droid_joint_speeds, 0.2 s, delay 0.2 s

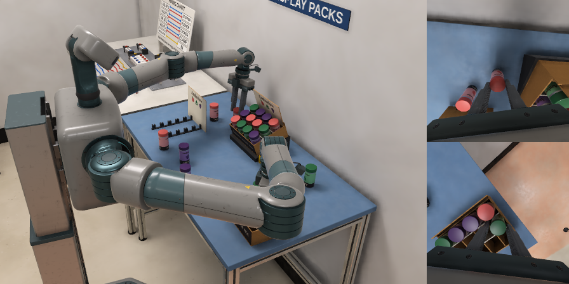R joints 93 44 -100 116 -91 82 -69, 542 -206 83, 0 0 -100, -63 -77 0, 49. L joints 86 41 -87 42 -90 96 -158, 723 507 83, -14 -5 -99, 36 -93 0, 41. Torso joints 682. Base. Camera 24 -1156 1025, 28 80 -53, 94 -33 0

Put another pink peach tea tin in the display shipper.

[0.15, 0.02, 0.10, 0.03, 0.17, 0.13, -0.01, 0.62, 0.20, 0.02, 0.01, 0.05, 0.00, 0.20, 0.04, 0.74, 0.000, 0.000, 0.000, 0.00]
